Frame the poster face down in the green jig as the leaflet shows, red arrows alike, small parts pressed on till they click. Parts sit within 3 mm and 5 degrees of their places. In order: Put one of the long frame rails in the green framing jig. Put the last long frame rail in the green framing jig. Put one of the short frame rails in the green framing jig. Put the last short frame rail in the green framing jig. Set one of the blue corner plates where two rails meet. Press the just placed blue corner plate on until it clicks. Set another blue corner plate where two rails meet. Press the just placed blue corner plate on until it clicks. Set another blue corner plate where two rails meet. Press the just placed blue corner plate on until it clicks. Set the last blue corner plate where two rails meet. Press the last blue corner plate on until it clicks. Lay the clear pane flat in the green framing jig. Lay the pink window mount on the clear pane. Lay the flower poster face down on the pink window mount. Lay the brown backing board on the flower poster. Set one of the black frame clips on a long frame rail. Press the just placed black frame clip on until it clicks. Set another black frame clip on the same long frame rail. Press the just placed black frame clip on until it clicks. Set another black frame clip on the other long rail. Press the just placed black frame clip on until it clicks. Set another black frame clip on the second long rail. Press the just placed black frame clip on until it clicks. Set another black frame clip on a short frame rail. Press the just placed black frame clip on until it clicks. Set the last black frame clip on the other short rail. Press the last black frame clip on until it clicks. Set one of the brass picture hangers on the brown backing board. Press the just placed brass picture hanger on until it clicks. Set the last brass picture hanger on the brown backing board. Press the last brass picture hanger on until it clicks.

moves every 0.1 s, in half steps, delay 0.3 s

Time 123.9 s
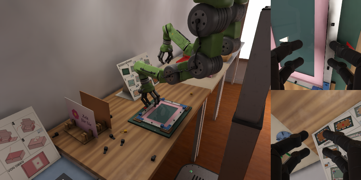C526 R549610593496599516405502467024t518480647i518520647m482520646r482480646e596578527 L516653501527594481423533555046t518531646i518469646m482469647r482531646e541580450

L410450472503450507500t500492500i500508500m500508500r500492500
L394452467501442506500t500489500i500511500m500512500r500489500
L390448466501440506500t500489500i500511500m500511500r500489500
L392444467501444508500t500498500i500504499m500505499r500496499
L394440469499448508500t500492498i500512497m500512496r500488497
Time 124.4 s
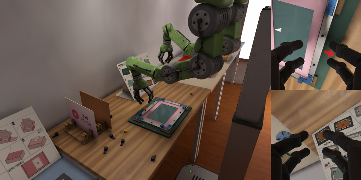C526 R549610593496599516405501467024t518480647i518520647m482520646r482480646e596578528 L502644498529595490410531532042t518528646i518471646m482472647r482529646e536578447

L398438468499450508500t500498500i500503500m500502500r500498500
L400436466496446509500t500494498i500507498m500507498r500493498
L401436462496444509500t500501501i500498502m500497502r500503502
L402438458496440509500t500497499i500505499m500505499r500495499
L402442454494440511500t500502502i500497502m500496502r500503502
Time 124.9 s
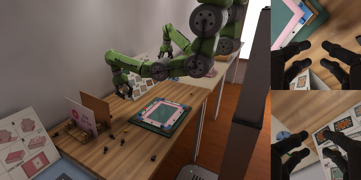C526 R548610592496599516405502467024t518480647i518520647m482520646r482480646e596578527 L472628489524597505405525481015t518516645i518485645m482486645r482515645e522572445

L402454446492446511500t500502501
L401466440492456509500
L402480434492472509500
L403494428492484509500e440454485
Re498496502 L409504427490492510500e440454483
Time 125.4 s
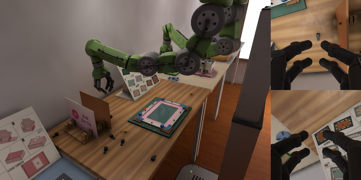C526 R548610592496599516405502467024t518480647i518520647m482520646r482480646e596578527 L444613478512599510427515433016t518516646i518484646m482485646r482515646e508564443

L416508432490498510500
L438508448492500509500
Re497510504 L461506469
L486504487497502504500
L499500496
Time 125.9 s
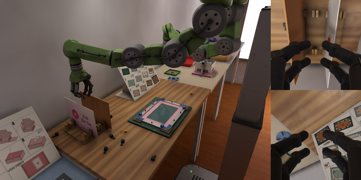C526 R548610592496599516405502467024t518480647i518520647m482520646r482480646e597577527 L418612459504600503438505421019t518518646i518483647m482483647r482517647e491552438

hold
hold
hold
hold
L504498501
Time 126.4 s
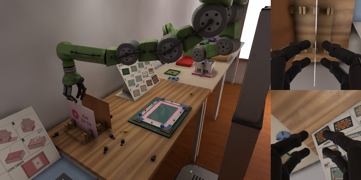C526 R548610592496599516405502467024t518480647i518520647m482520646r482480646e596578527 L412613454502600501438502421019t518518646i518483647m482483647r482517647e487549437

L506496501
hold
hold
hold
L504514499
L504530499500500502500
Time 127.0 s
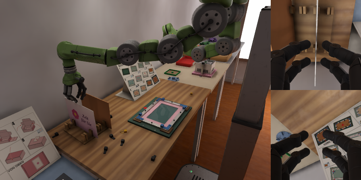C526 R548610592496599516405502467024t518480647i518520647m482520646r482480646e596578527 L412613454501600501438501422019t518518646i518483647m482483647r482517647e487549437

L504534499
L502530498t500497500i500503500m500503500r500497500
L502524498t500495500i500505500m500505500r500495500
L504516501i500505500m500505500r500495500
L504508501t500495500i500505500m500505500r500495500
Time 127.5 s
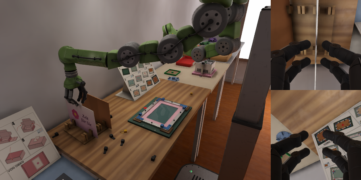C526 R548610592496599516405502467024t518480647i518520647m482520646r482480646e596578527 L412619454501600500438501422019t518518646i518483647m482483647r482517647e488551437

L504504499t500495500i500505500m500505500r500495500
Lt500495500i500505500m500506500r500495500
Lt500495500i500505500m500506500r500495500
Lt500495500i500505500m500505500r500495500
Lt500497498i500506497m500506497r500494497
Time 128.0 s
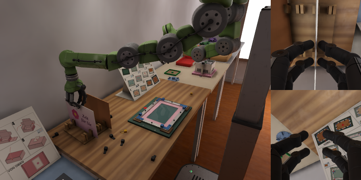C526 R548610592496599516405502467024t518480647i518520647m482520646r482480646e596578527 L412623454501600500438501422004t518510647i518490647m482490647r482510647e487552437

Lt500491495i500515492m500515492r500485492
Lt500485491i500523486m500523486r500478486
L504494499m500523487r500477487
L504486499t500485492
L504476499r500478488
L504460499
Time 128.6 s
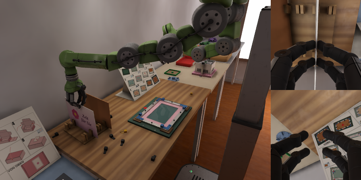C526 R548610592496599516405502467024t518480647i518520647m482520646r482480646e596578527 L412623454501600500438501422000t518507646i518494646m482494646r482506646e487553437

L506446501
L511438504500500502500
L519430507497500506500
L535424518492500513500
L556418530489500518500
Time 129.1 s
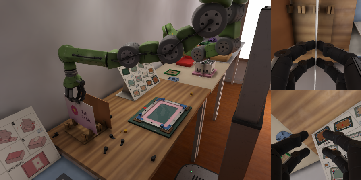C526 R548610592496599516405502467024t518480647i518520647m482520646r482480646e596578527 L412615454500600501438501421000t518506646i518494646m482494646r482506646e488551437

L575416538484502522500
L584418539482504523500
L593424537480506521500
L600434532478510519500
L607448529479512515500
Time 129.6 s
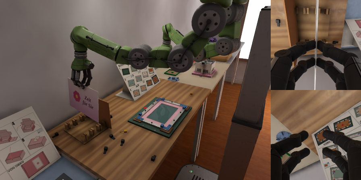C526 R548610592496599516405502468024t518480647i518520647m482520646r482480646e596578527 L423595460486599493439486422000t518506646i518494646m482494646r482506646e502555441

L611460530482512511500
L610476534489510504500
L608496535494508499500
L600528530501512492500
L596554521506518487500
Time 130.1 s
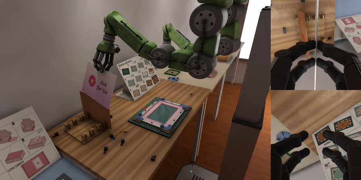C526 R548610592496599516405502467024t518480647i518520647m482520646r482480646e596578528 L449578469467592479437462433000t518506646i518494646m482494646r482506646e526557444

L594566508505528483500
L595568501503538480500
L602562498500548480500
L610552499498554477500
L614544500498556477500
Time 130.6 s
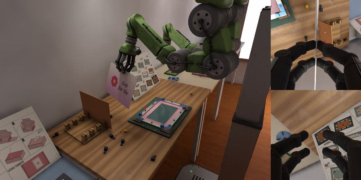C526 R548610593496599516405502467024t518480647i518520647m482520646r482480646e596578528 L477586477470594485425467443000t518506646i518494646m482494646r482506646e544562437

L616540500498558477500
L617536502498560479500
L617534502500562480500
L618534500502562480500
L616532500502560480500
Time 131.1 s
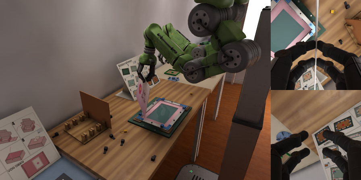C526 R549610592496599516405502467024t518480647i518520647m482520646r482480646e596578528 L506600477484599496402483487000t518506646i518494646m482494646r482506646e559568423

L609532501503556482500
L595530501502550486500
L565526501502534490500
L536520500501520492500
L518510499
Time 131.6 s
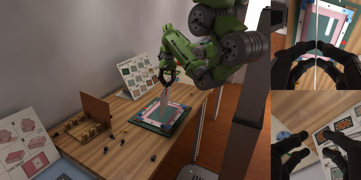C526 R549610592496599516405502467024t518480647i518520647m482520646r482480646e596578528 L537608479499600502409498541000t518506646i518494646m482494646r482506646e565571410

hold
Le500518502
Re500498500 Le499518504
L500500498
hold
